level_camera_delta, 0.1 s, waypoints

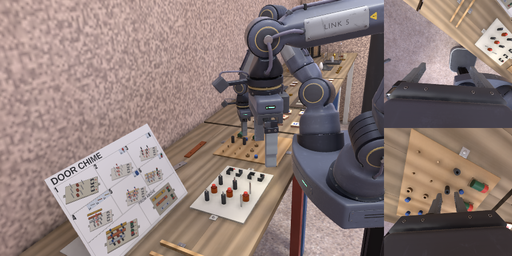R 196 585 1334, 1 100 0, 1 0 100, 30. L 127 292 578, 0 100 0, 2 0 100, 110. Base. Camera 651, -3 38 93, 100 9 0

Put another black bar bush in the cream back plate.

R500500498500501501500 L500500499500500500500 B500500501
